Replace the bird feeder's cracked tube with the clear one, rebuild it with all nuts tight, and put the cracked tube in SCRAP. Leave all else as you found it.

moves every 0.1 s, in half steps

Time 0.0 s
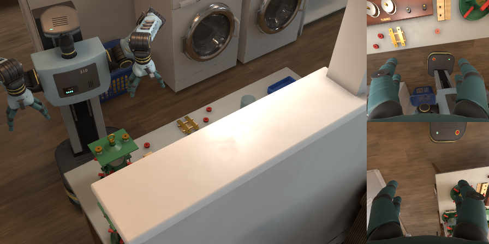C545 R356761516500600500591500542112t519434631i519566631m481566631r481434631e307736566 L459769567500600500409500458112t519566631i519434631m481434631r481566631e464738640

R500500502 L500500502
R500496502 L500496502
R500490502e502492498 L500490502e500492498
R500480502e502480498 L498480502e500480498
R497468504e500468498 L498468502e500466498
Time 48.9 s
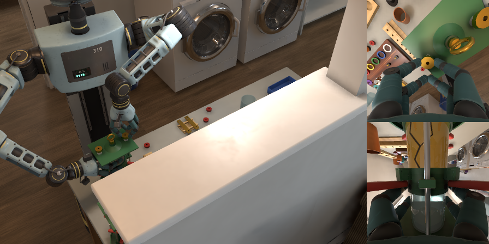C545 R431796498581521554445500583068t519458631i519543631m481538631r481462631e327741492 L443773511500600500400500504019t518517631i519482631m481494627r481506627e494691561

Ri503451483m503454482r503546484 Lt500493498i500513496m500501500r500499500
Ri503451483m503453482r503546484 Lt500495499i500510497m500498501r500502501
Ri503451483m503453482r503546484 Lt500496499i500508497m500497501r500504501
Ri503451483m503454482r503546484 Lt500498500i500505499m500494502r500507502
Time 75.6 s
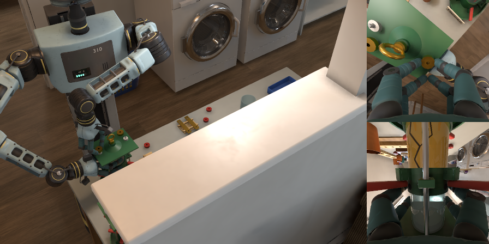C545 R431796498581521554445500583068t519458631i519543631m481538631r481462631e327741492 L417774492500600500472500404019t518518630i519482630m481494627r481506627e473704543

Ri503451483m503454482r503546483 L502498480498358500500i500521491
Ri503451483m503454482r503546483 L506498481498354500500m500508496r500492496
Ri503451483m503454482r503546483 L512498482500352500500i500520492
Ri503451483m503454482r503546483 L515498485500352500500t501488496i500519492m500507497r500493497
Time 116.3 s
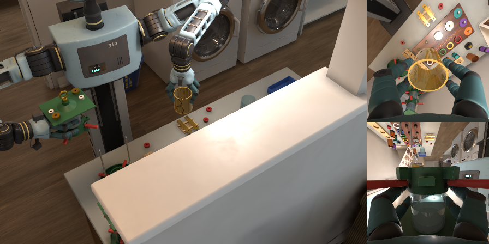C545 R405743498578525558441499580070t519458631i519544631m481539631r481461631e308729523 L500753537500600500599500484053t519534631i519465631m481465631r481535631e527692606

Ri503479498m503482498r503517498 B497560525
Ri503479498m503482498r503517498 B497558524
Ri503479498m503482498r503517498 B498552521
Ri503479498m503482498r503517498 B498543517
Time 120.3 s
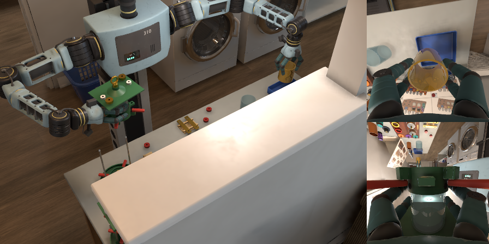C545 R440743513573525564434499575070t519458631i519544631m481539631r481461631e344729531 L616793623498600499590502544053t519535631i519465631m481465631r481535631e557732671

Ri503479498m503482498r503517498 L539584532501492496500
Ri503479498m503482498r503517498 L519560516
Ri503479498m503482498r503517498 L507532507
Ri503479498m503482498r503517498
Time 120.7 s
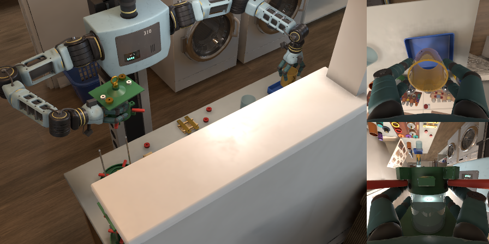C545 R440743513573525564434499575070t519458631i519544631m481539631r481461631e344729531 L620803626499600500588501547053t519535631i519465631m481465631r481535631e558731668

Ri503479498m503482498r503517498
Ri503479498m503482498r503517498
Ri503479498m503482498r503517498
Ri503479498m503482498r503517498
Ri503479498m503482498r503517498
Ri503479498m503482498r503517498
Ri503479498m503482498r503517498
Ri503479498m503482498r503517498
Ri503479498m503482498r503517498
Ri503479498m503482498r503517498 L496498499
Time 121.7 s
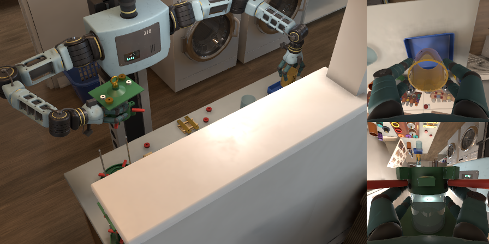C545 R440743513573525564434499575070t519458631i519544631m481539631r481461631e344729531 L620803626500600500588500547053t519535631i519465631m481465631r481535631e558731668

Ri503479498m503482498r503517498
Ri503479498m503482498r503517498
Ri503479498m503482498r503517498
Ri503479498m503482498r503517498
Ri503479498m503482498r503517498
Ri503479498m503482499r503517498
Ri503479498m503482499r503517498 L501514504
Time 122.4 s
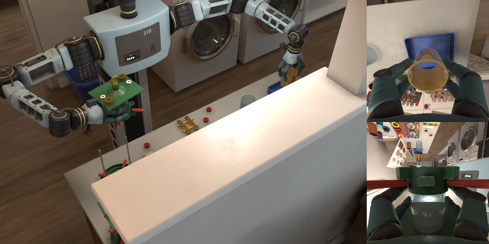C545 R440743513573525564434499575070t519458631i519544631m481539631r481461631e344729531 L620803625500600500588500547053t519535631i519465631m481465631r481535631e558731668

Ri503479498m503482498r503517498 L506538509
Ri503479498m503482498r503517498 L508560512
Ri503479498m503482498r503517498 L506572509
Ri503479498m503482498r503517498 L501564504e511508474
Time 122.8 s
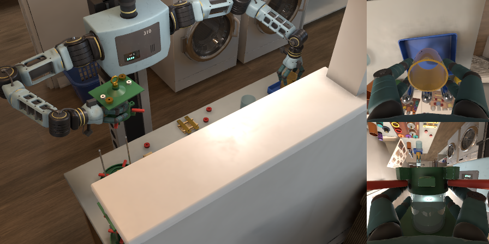C545 R440743513573525564434499575070t519458631i519544631m481539631r481461631e344729531 L621812627500600500588500547053t519535631i519465631m481465631r481535631e560730665

Ri503479498m503482498r503517498e500504498 L499548504e508512481
Ri503479498m503482498r503517498 L498528502
Ri503479498m503482498r503517498
Ri503479498m503482498r503517498
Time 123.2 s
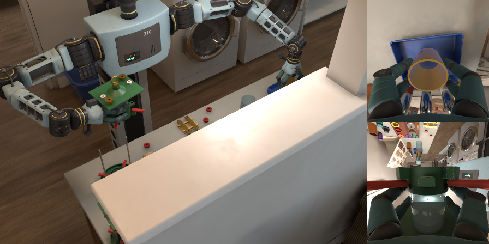C545 R440743513573525564434499575070t519458631i519544631m481539631r481461631e344730531 L621819627500600500588500547053t519535631i519465631m481465631r481535631e561732662

Ri503479498m503482498r503517498
Ri503479498m503482498r503517498
Ri503479498m503482498r503517498
Ri503479498m503482498r503517498 Lt500489499i500518496m500519496r500482496
Ri503479498m503482498r503517498 Lt500497500i500505500m500506500r500495500
Ri503479498m503482498r503517498 Lt500501500i500499500m500499500r500501500
Ri503479498m503482498r503517498 Lt500503500i500497500m500496500r500503500
Ri503479498m503482498r503517498 Lt500505500i500495500m500495500r500505500
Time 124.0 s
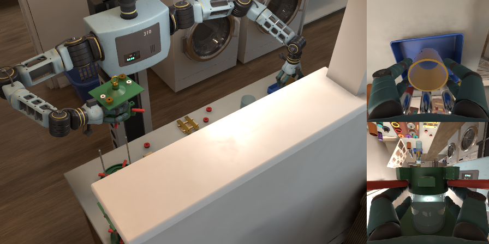C545 R440743513573525564434499575070t519458631i519544631m481539631r481461631e344730531 L621819627500600500588500547058t519537631i519463631m481462631r481538631e561732663

Ri503479498m503482498r503517498 Lt500516500i500484500m500484500r500516500
Ri503479498m503482498r503517498 L498496502m500486500r500514500
Ri503479498m503482498r503517498 L498484502t500509500i500490500m500490500r500509500
Ri503479498m503482498r503517498 L498468502m500497500
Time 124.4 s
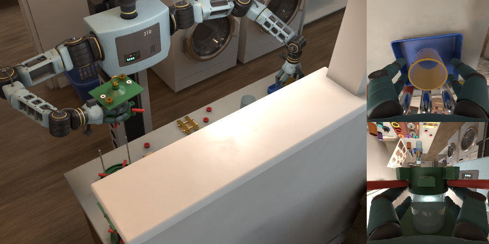C545 R440743513573525564434499575070t519458631i519544631m481539631r481461631e344730531 L621817627500600500588500547086t519552631i519449631m481449631r481551632e561732663

Ri503479498m503482498r503517498 L498446502
Ri503479498m503482498r503517498 L497426504t500501500i500499500m500499500r500501500
Ri503479498m503482498r503517498 L498410502
Ri503479498m503482498r503517498 L494402499
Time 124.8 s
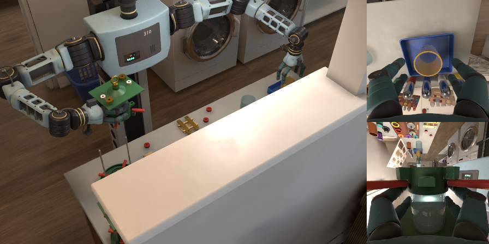C545 R440743513573525564434499575070t519458631i519544631m481539631r481461631e344730531 L621805627500600499588500547087t519552631i519449631m481448631r481551632e559732667

Ri503479498m503482498r503517498 L478406488
Ri503479498m503482498r503517498 L456420475502502500500
Ri503479498m503482498r503517498 L425446457502506500500
Ri503479498m503482498r503517498 L396472439500508502500
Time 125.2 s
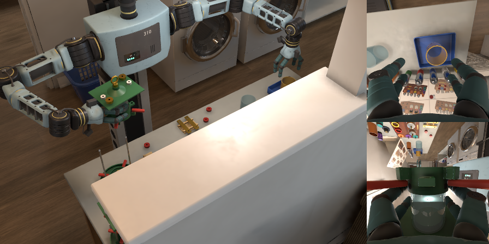C545 R440743513573525564434499575070t519458631i519544631m481539631r481461631e344730531 L613792622501600500589499545088t519552631i519448631m481448631r481551632e556732672

Ri503479498m503482498r503517498 L368492422500512502500
Ri503479498m503482498r503517498 L352504412500512502500
Ri503479498m503482498r503517498 L348510410500514502500
Ri503479498m503482498r503517498 L353516415499512504500
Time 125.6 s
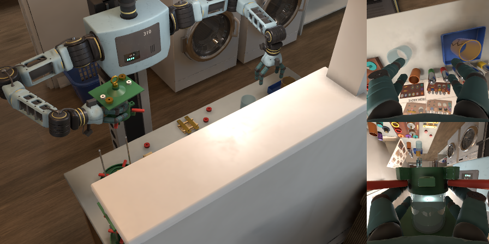C545 R440743513573525564434499575070t519458631i519544631m481539631r481461631e344730531 L589793607501600501592499539088t519552631i519448631m481448631r481551632e554733676

Ri503479498m503482498r503517498 L370518424499510504500
Ri503479498m503482498r503517498 L390526438499508504500
Ri503479498m503482498r503517498 L422544459
Ri503479498m503482498r503517498 L452556476498504502500
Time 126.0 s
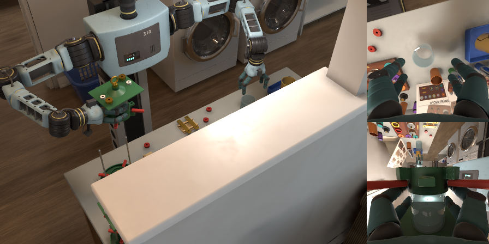C545 R440743513573525564434499575070t519458631i519544631m481539631r481461631e344730531 L572798597501600501594499535088t519552631i519448631m481448631r481551632e556732672

Ri503479498m503482498r503517498 L477546492
Ri503479498m503482498r503517498 L490526498498502502500
Ri503479498m503482498r503517498
Ri503479498m503482498r503517498
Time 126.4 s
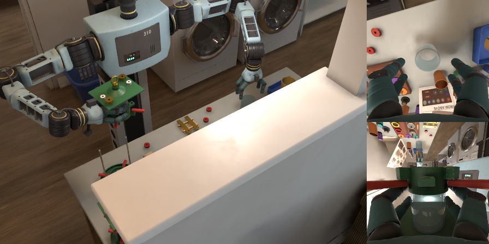C545 R440743513573525564434499575070t519458631i519544631m481539631r481461631e344730531 L570803596500600500594500534088t519552631i519448631m481448631r481551632e557732670

Ri503479498m503482498r503517498
Ri503479498m503482498r503517498
Ri503479498m503482498r503517498
Ri503479498m503482498r503517498
Ri503479498m503482498r503517498
Ri503479498m503482498r503517498
Ri503479498m503482498r503517498 L500510502
Ri503479498m503482498r503517498 L500524502
Ri503479498m503482498r503517498 L499548504
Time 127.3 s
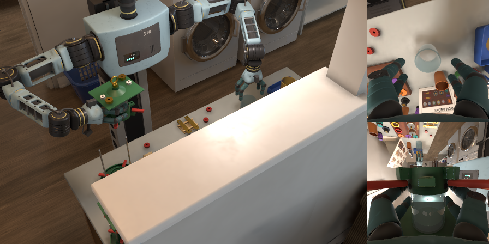C545 R440743513573525564434499575070t519458631i519544631m481539631r481461631e344730531 L570805596500600500594500534088t519552631i519448631m481448631r481551632e557732670

Ri503479498m503482498r503517498 L499568504
Ri503479498m503482498r503517498 L499574504
Ri503479498m503482498r503517498 L499564504t500499500i500501500
Ri503479498m503482498r503517498 L500544502t500488500i500511500m500511500r500490500
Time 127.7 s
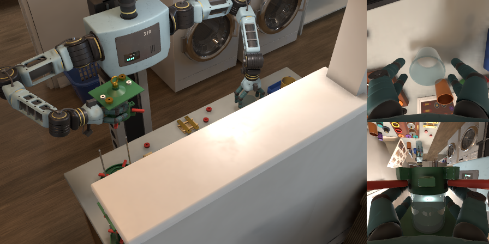C545 R440743513573525564434499575070t519458631i519544631m481539631r481461631e344730531 L570817597500600500594500534086t519552631i519449631m481448631r481551632e559732667

Ri503479498m503482498r503517498 L498524502
Ri503479498m503482498r503517498 L498510502t500488500i500511500m500511500r500490500
Ri503479498m503482498r503517498 Lt500488500i500511500m500511500r500490500
Ri503479498m503482498r503517498 Lt500489500i500511500m500511500r500490500
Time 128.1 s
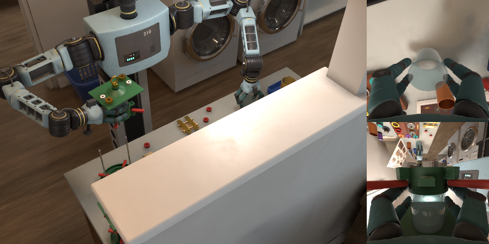C545 R440743513573525564434499575070t519458631i519544631m481539631r481461631e344730531 L570819597500600500594500534057t519536631i519462631m481462632r481539632e559733666

Ri503479498m503482498r503517498 Lt500495500i500505500m500510500r500489500
Ri503479498m503482498r503517498 Li500504499m500504499r500497499
Ri503479498m503482498r503517498 Lt500490498i500514498m500514498r500489498
Ri503479498m503482498r503517498 Lt500484497i500524495m500523495r500479496
Ri503479498m503482498r503517498 Lt499482496i500526494m500526494r500477495
Ri503479498m503482498r503517498
Ri503479498m503482498r503517498
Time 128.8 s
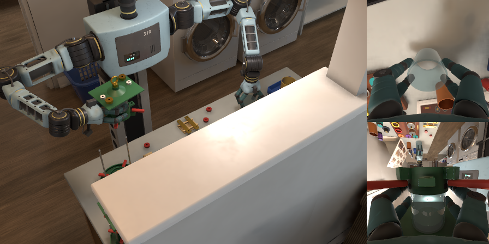C545 R440743513573525564434499575070t519458631i519544631m481539631r481461631e344730531 L570819597500600500594500534053t519533631i519465631m481465631r481534631e559733666

Ri503479498m503482498r503517498
Ri503479498m503482498r503517498
Ri503479498m503482498r503517498
Ri503479498m503482498r503517498
Ri503479498m503482498r503517498 L500496502
Ri503479498m503482498r503517498 L500482502
Ri503479498m503482498r503517498 L500462502
Ri503479498m503482498r503517498 L498440502
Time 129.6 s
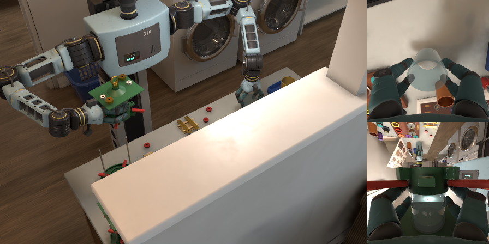C545 R440743513573525564434499575070t519458631i519544631m481539631r481461631e344730531 L570817597500600500594500534053t519533631i519465631m481465631r481534631e559733667

Ri503479498m503482498r503517498 L498422502
Ri503479498m503482498r503517498 L500400502
Ri503479498m503482498r503517498 L500384502
Ri503479498m503482498r503517498 L500374502
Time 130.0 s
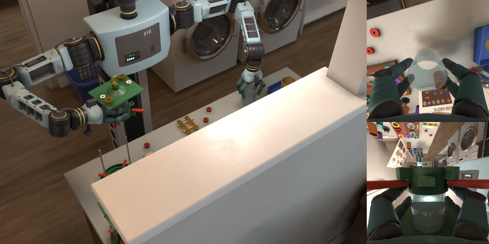C545 R440743513573525564434499575070t519458631i519544631m481539631r481461631e344730531 L570801597500600499594500534053t519533631i519465631m481465631r481534631e557732671

Ri503479498m503482498r503517498 L498370502502498500500
Ri503479498m503482498r503517498 L498368502
Ri503479498m503482498r503517498 L498368502
Ri503479498m503482498r503517498 L500368502
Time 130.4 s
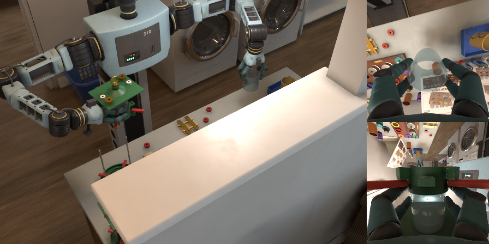C545 R440743513573525564434499575070t519458631i519544631m481539631r481461631e344730531 L570779597500600500594500535053t519533631i519465631m481465631r481534631e556730672

Ri503479498m503482498r503517498 L498370500
Ri503479498m503482498r503517498 L487376491500504500500
Ri503479498m503482498r503517498 L472392478500508500500e520468457
Ri503479498m503482498r503517498 L442424454500514500500e522460447
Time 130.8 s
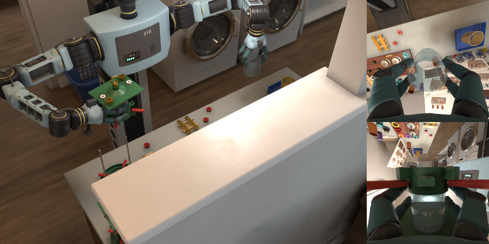C545 R440743513573525564434499575070t519458631i519544631m481539631r481461631e344729531 L569758595501600500594500533053t519533631i519465631m481465631r481534631e558727668

Ri503479498m503482498r503517498 L416456431502520502500e525454434
Ri503479498m503482498r503517498 L396482417502526502500e525452421
Ri503479498m503482498r503517498 L387494411500528500500e522452408
Ri503479498m503482498r503517498 L384498406500528500500e517450399
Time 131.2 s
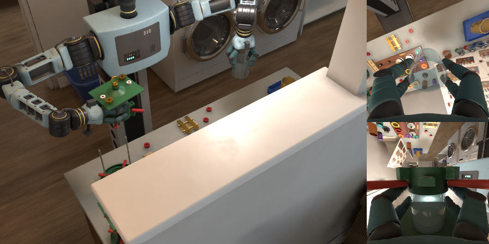C545 R440743513573525564434499575070t519458631i519544631m481539631r481461631e344729531 L553753582501600501598499520053t519533631i519465631m481465631r481534631e563719655

Ri503479498m503482498r503517498 L382500406498528502500e509450388
Ri503479498m503482498r503517498 L382500406498528502500
Ri503479498m503482498r503517498 L383500408498528502500
Ri503479498m503482498r503517498 L383500408500528502500
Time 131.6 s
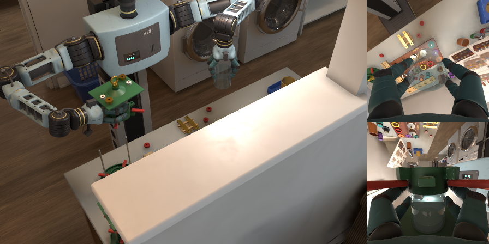C545 R440743513573525564434499575070t519458631i519544631m481539631r481461631e344729531 L533753566501600501600499504053t519533631i519465631m481465631r481534631e563711635

Ri503479498m503482498r503517498 L390500414499526504500
Ri503479498m503482498r503517498 L410500430497522504500
Ri503479498m503482498r503517498 L436500451497516504500
Ri503479498m503482498r503517498 L464500475
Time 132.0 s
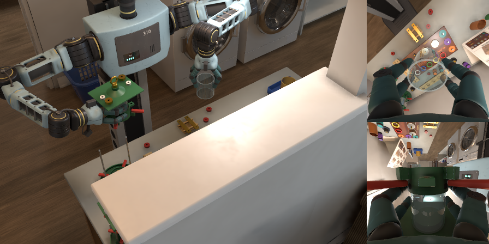C545 R439743513573525564434499575070t519458631i519544631m481539631r481461631e344729531 L517753553501600501600500491053t519533631i519465631m481465631r481534631e559706617

Ri503479498m503482498r503517498
Ri503479498m503482498r503517498
Ri503479498m503482498r503517498
Ri503479498m503482498r503517498
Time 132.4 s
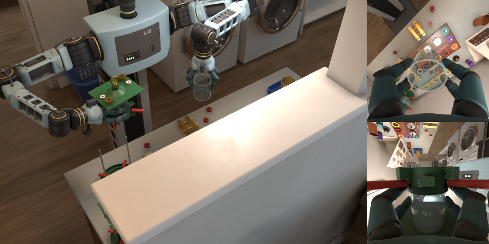C545 R439743513573525564434500575070t519458631i519544631m481539631r481461631e344729531 L515753552500600501599500489053t519533631i519465631m481465631r481534631e558706615

Ri503479498m503482498r503517498
Ri503479498m503482498r503517498
Ri503479498m503482498r503517498 L501500504
Ri503479498m503482498r503517498 L503500505
Ri503479498m503482498r503517498
Ri503479498m503482498r503517498
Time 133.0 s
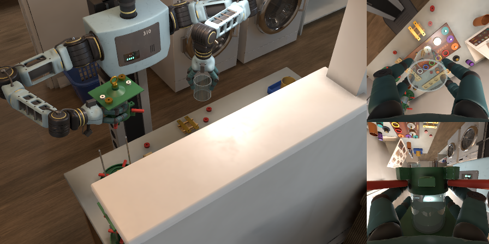C545 R439743513573525564434499575070t519458631i519544631m481539631r481461631e344729531 L515753552500600500599500489053t519533631i519465631m481465631r481534631e558706615

Ri503479498m503482498r503517498
Ri503479498m503482498r503517498
Ri503479498m503482498r503517498
Ri503479498m503482498r503517498
Ri503479498m503482498r503517498 B500496499
Ri503479498m503482498r503517498 B500487495
Ri503479498m503482498r503517498 B501475490
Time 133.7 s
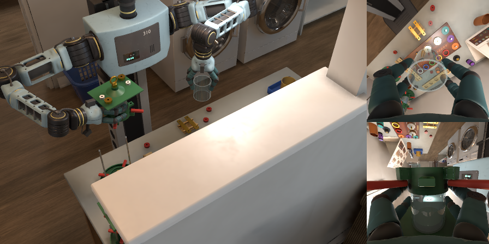C545 R438743513573526564434499575070t519458631i519544631m481539631r481461631e341729530 L514753551499600500599501489053t519533631i519465631m481465631r481534631e556706614

Ri503479498m503482498r503517498 L492498498500500498500 B501463485
Ri503479498m503482498r503517498 B501453481
Ri503479498m503482498r503517498 B500447479
Ri503479498m503482498r503517498 B500444478
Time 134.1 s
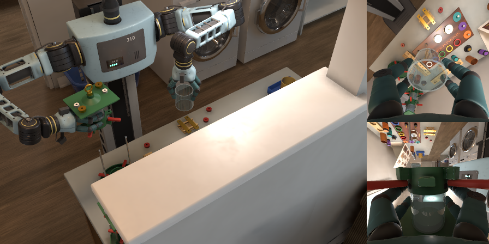C545 R416743502576525560438499579070t519458631i519544631m481539631r481461631e321729525 L494753536500600501599500483053t519533631i519465631m481465631r481534631e540706597

Ri503479498m503482498r503517498 B500444478
Ri503479498m503482498r503517498 B500448479
Ri503479498m503482498r503517498 B500455482
Ri503479498m503482498r503517498 B501464486
